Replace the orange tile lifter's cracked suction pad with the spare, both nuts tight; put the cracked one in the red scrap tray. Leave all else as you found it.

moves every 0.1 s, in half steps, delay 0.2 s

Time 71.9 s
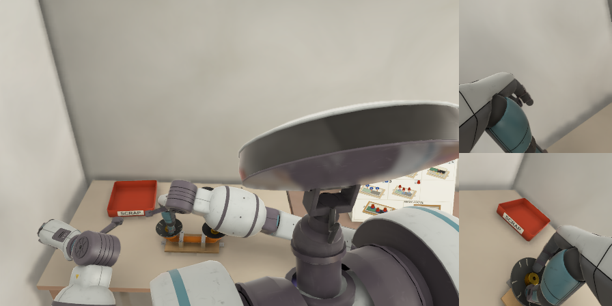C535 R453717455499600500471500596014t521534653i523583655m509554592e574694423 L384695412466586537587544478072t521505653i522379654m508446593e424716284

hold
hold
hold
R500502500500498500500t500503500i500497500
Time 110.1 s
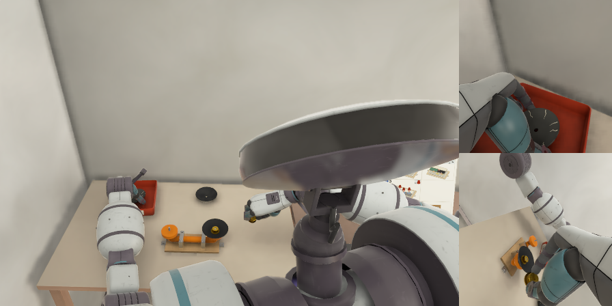C535 R527697449477586545403485479007t522539653i524576655m509556579e672665401 L411736512530588537577500436049t522492653i522402654m509444579e440704363

L500504500
L500508500
L500510500
L500500500
Lt499492501
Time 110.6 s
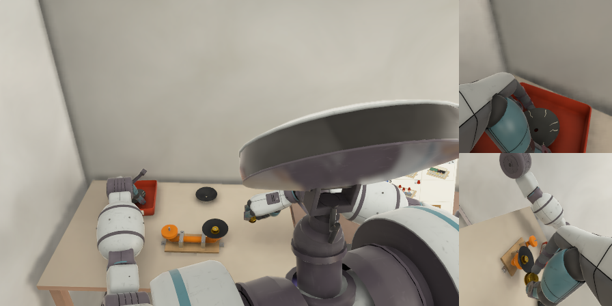C535 R527697449477586545403485479007t522539653i524576655m509556579e672665401 L410736512530588537577500436049t523493653i522402654m509444579e440704363

hold
hold
hold
hold
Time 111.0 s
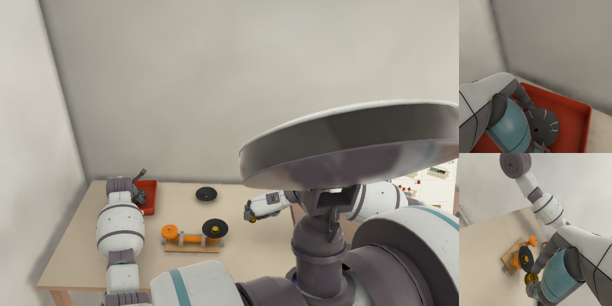C535 R527698449477586545403485479007t522539653i524576655m509556579e672665401 L411736512530588537577500436049t522493654i522402654m509444579e440704363

L501500499t500494500i501506500
L503500497500502500500t500498500i500502500
L503500497t500501500i500499500
hold
L503498500t500501500
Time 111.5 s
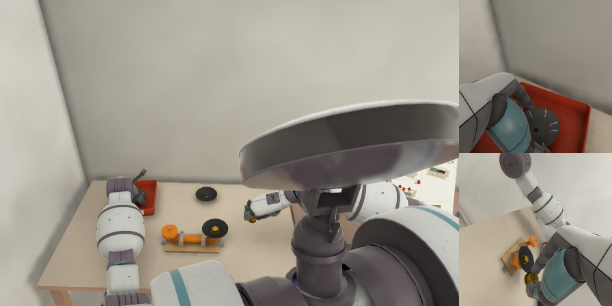C535 R527698449477586545403485479007t522539653i524576655m509556579e672665401 L411736512530588536577500436050t522494654i522401654m509444579e440705363

Lt500501500i500499500
Lt500503500i500497500
Lt500507500i500490500m500501505
Lt500512499i500482500m500500507
